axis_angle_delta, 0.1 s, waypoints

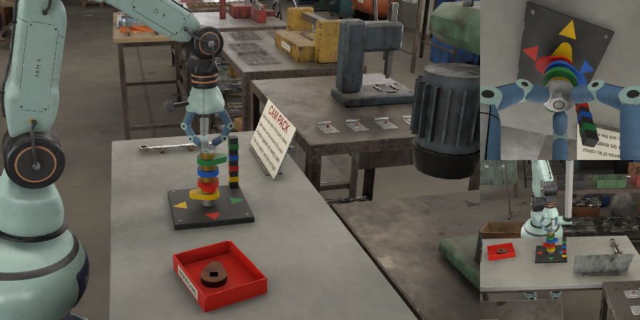R 342 76 165, 1 -1 -100, 22 98 0, 28, tips 0 -22 133, 19 11 133, -19 11 132. Base. Camera 186 -1155 640, 17 91 -38, 98 -19 0

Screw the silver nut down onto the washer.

position: 0.1 0.0 0.0; rotation: 0.00 0.01 1.00 10.9; gripper: 2.7; thumb: 0.0 0.1 -0.1; index: 0.0 0.0 0.0; middle: 0.1 0.0 0.0
base: 0.0 0.0 0.0
